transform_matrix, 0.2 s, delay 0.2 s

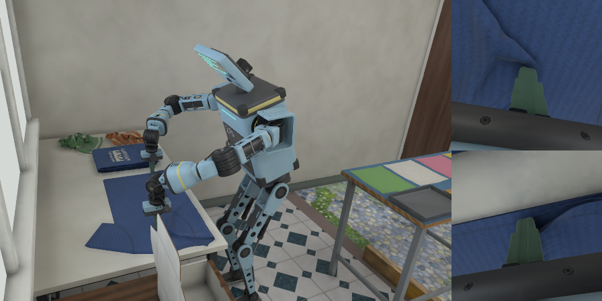R 475 -247 826, 0 0 -100, -100 1 0, 0. L 577 262 825, 0 0 -100, 100 0 0, 0. Base. Camera 889 1541 1769, -40 -82 -40, -91 41 6
right matrix: -0.011 -1.000 0.000 0.475 -1.000 0.011 0.004 -0.247 -0.004 0.000 -1.000 0.826; gripper: 0.000
left matrix: -0.001 1.000 -0.004 0.577 1.000 0.001 0.002 0.262 0.002 -0.004 -1.000 0.825; gripper: 0.000
base: 0.000 0.000 0.000

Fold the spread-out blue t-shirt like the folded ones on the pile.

right matrix: -0.010 -1.000 0.007 0.518 -1.000 0.010 0.004 -0.247 -0.004 -0.007 -1.000 0.830; gripper: 0.017
left matrix: -0.002 1.000 -0.007 0.615 1.000 0.002 0.001 0.262 0.001 -0.007 -1.000 0.828; gripper: 0.018
